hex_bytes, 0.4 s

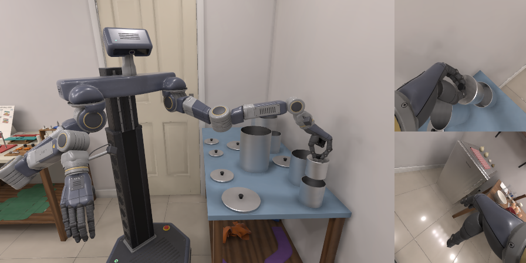R -319 434 487, 0 100 0, 40 0 -92, 96, tips 15 -12 123, 21 106 124, 4 106 125, -13 107 122, -28 104 102. L 497 396 794, 0 100 -3, -98 1 19, 12, tips 14 -32 124, 24 -59 125, 6 -59 124, -10 -43 56, -22 -42 51. Base. Camera 1378, -1 33 94, 100 3 0

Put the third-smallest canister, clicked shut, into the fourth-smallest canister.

80080080080080080000080080080080080080080080080080080080080080080085C85489C8137E6807FFF800800800800800800800800800800800800800800800800800800
